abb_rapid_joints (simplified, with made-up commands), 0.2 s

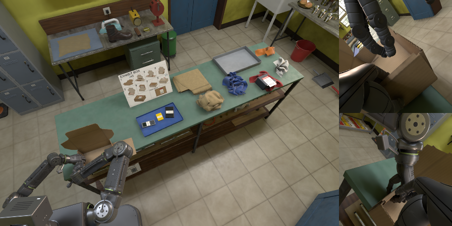R joints 91 27 -109 132 38 -74 93, 393 7 929, 2 2 -100, 91 41 3, 81, tips 13 -11 103, 17 86 105, 4 90 106, -11 91 102, -24 88 86. L joints 46 31 -58 96 74 -66 -35, 483 40 852, 0 0 -100, -12 99 0, 9, tips 14 -33 102, 18 -54 104, 3 -55 104, -10 -55 102, -24 -54 92. Torso joints 725. Base. Camera -70 -502 2177, 51 -12 -85, -25 -97 -1
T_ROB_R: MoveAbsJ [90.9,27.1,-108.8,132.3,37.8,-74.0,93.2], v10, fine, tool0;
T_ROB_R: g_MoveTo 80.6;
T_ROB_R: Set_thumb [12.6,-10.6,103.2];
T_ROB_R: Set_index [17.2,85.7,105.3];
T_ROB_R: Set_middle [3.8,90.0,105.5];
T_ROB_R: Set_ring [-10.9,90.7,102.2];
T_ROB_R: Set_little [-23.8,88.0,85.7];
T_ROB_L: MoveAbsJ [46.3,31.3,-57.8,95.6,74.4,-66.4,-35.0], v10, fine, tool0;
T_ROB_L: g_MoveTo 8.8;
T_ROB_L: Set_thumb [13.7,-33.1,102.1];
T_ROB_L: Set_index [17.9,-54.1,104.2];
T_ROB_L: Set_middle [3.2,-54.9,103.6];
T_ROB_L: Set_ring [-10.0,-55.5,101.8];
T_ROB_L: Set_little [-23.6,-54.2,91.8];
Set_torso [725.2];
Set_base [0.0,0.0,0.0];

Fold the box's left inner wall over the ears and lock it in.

T_ROB_R: MoveAbsJ [90.7,25.4,-109.2,131.6,37.6,-76.0,96.1], v40, fine, tool0;
T_ROB_R: Set_thumb [12.2,-10.6,103.6];
T_ROB_R: Set_index [17.4,89.0,103.8];
T_ROB_R: Set_middle [3.8,89.8,105.5];
T_ROB_R: Set_ring [-10.9,90.5,102.3];
T_ROB_R: Set_little [-23.7,88.0,85.8];
T_ROB_L: MoveAbsJ [46.0,31.2,-58.0,95.5,74.1,-66.1,-35.0], v10, fine, tool0;
T_ROB_L: g_MoveTo 0.0;
T_ROB_L: Set_thumb [16.6,-55.4,91.0];
T_ROB_L: Set_index [17.1,-39.8,99.4];
T_ROB_L: Set_middle [3.4,-49.4,101.9];
T_ROB_L: Set_ring [-10.0,-52.5,100.8];
T_ROB_L: Set_little [-23.5,-53.0,91.7];
Set_torso [726.6];
Set_base [-0.1,0.0,0.0];
